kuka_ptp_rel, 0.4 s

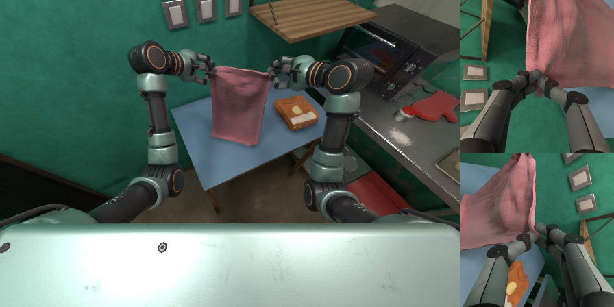R joints 27 7 120 36 -86 10, 617 -145 394, 75 50 -44, 56 -12 82, 0, tips 0 -7 146, 12 3 146, -12 2 147. L joints 35 -8 103 26 -89 -11, 664 70 370, 64 -56 -53, -56 12 -82, 0, tips 0 8 146, 12 -2 147, -12 -8 147. Torso joints 771. Base. Head 0 60. Camera 121 -1 715, 50 0 -87, 0 -100 0

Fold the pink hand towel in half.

L: PTP_REL {A1 0.01, A2 0.11, A3 0.13, A4 0.11, A5 -0.12, A6 0.09}
